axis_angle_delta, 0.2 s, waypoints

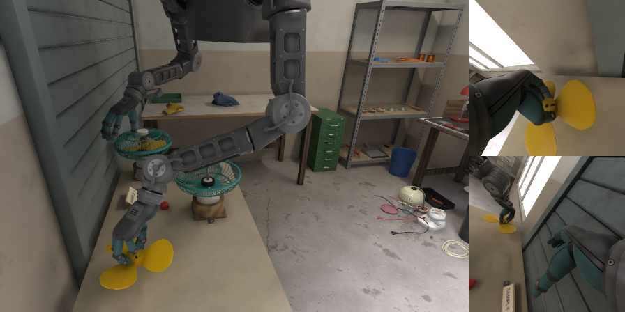R 332 -161 272, 23 13 -97, 84 48 26, 96, tips 15 -12 123, 21 106 124, 4 106 125, -13 107 122. L 472 193 93, 0 1 -100, -96 -29 0, 31, tips 16 -24 124, 23 -69 125, 5 -72 125, -10 -41 59. Base. Camera 639 752 608, -61 -67 -42, -75 66 2

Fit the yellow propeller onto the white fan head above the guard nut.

right position: 0.0 0.0 0.0; rotation: -0.81 -0.49 -0.31 0.1
left position: -3.3 -2.1 4.5; rotation: 0.00 0.00 -1.00 3.0; gripper: 1.6; thumb: 0.3 -3.4 -1.4; index: -0.2 1.6 -0.5; middle: 0.0 1.9 -0.7; ring: 0.0 -0.1 -0.1
base: 0.0 0.0 0.0
